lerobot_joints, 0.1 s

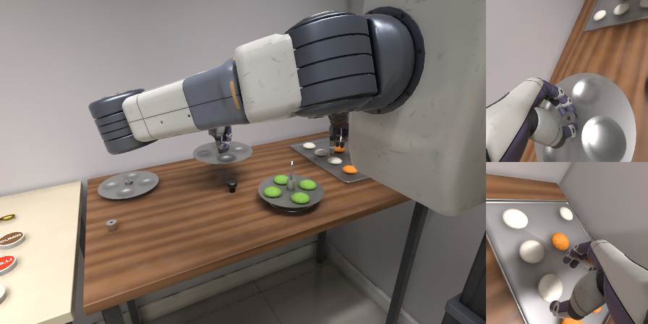R joints 89 39 -120 98 -127 83 -48, 562 -276 70, 0 0 -100, 49 -87 0, 66, tips 15 6 124, 24 87 125, 6 88 125, -10 40 66, -22 39 59. L joints 68 41 -77 86 75 -50 -2, 631 145 130, 0 0 -100, -71 70 0, 16, tips 15 -32 124, 24 -62 125, 7 -64 124, -10 -42 56, -22 -42 51. Torso joints 738. Base. Camera -208 463 484, 83 -38 -42, -43 -90 -3
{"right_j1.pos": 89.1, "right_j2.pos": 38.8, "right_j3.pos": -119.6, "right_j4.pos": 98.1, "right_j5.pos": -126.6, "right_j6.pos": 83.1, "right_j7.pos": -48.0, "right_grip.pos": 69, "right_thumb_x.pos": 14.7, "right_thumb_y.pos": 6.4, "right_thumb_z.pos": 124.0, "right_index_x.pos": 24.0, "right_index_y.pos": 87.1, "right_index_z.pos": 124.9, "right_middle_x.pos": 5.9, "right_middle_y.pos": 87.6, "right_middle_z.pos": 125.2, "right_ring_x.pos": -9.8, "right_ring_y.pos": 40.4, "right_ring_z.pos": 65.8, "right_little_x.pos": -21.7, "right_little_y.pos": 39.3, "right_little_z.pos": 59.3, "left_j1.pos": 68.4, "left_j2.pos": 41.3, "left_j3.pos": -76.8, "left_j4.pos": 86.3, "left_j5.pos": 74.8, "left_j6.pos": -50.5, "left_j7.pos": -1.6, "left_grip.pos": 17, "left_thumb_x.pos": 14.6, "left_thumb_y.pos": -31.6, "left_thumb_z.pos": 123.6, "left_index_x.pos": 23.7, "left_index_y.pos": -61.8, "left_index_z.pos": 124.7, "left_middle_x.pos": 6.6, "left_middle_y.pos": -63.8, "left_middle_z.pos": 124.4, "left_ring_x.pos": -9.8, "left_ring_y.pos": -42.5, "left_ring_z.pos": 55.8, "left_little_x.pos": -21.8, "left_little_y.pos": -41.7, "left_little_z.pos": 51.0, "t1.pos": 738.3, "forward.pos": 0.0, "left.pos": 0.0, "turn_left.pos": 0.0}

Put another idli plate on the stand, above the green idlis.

{"right_j1.pos": 89.2, "right_j2.pos": 38.8, "right_j3.pos": -119.6, "right_j4.pos": 98.1, "right_j5.pos": -126.6, "right_j6.pos": 83.1, "right_j7.pos": -48.0, "right_grip.pos": 69, "right_thumb_x.pos": 14.7, "right_thumb_y.pos": 6.3, "right_thumb_z.pos": 123.9, "right_index_x.pos": 24.0, "right_index_y.pos": 87.8, "right_index_z.pos": 124.9, "right_middle_x.pos": 5.9, "right_middle_y.pos": 87.8, "right_middle_z.pos": 125.2, "right_ring_x.pos": -9.8, "right_ring_y.pos": 40.4, "right_ring_z.pos": 65.9, "right_little_x.pos": -21.4, "right_little_y.pos": 39.3, "right_little_z.pos": 58.6, "left_j1.pos": 69.5, "left_j2.pos": 43.1, "left_j3.pos": -76.7, "left_j4.pos": 97.0, "left_j5.pos": 69.9, "left_j6.pos": -54.1, "left_j7.pos": 8.9, "left_grip.pos": 2, "left_thumb_x.pos": 17.9, "left_thumb_y.pos": -58.5, "left_thumb_z.pos": 112.6, "left_index_x.pos": 21.5, "left_index_y.pos": -48.4, "left_index_z.pos": 120.0, "left_middle_x.pos": 5.8, "left_middle_y.pos": -49.9, "left_middle_z.pos": 118.5, "left_ring_x.pos": -9.7, "left_ring_y.pos": -42.0, "left_ring_z.pos": 56.2, "left_little_x.pos": -21.2, "left_little_y.pos": -40.9, "left_little_z.pos": 51.6, "t1.pos": 738.3, "forward.pos": 0.0, "left.pos": 0.1, "turn_left.pos": 0.0}
